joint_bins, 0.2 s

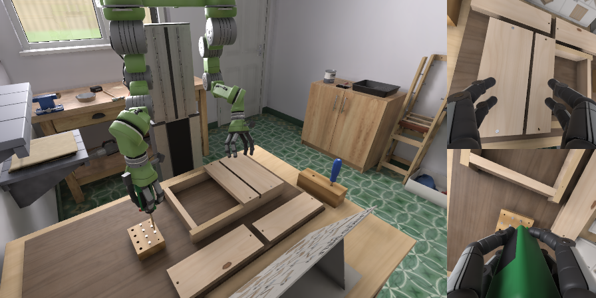R joints 20 -19 71 55 51 -135 8, 463 -333 193, 2 0 -100, 92 39 1, 19, tips 20 -16 144, 18 18 146, -18 16 145, -18 -17 145. L joints -11 -62 53 106 31 -83 135, 357 111 158, 43 -21 -88, 12 -95 29, 87, tips 19 51 146, 18 -51 147, -18 -51 147, -18 51 147. Torso joints 836. Base. Camera 1035 -423 700, -72 47 -52, 55 83 -1

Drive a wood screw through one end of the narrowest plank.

128 129 125 130 127 129 127 8 128 128 128 128 128 128 128 128 128 128 128 128 128 125 132 127 128 128 128 176 128 128 128 128 128 128 128 128 128 128 128 128 126 128 128 128
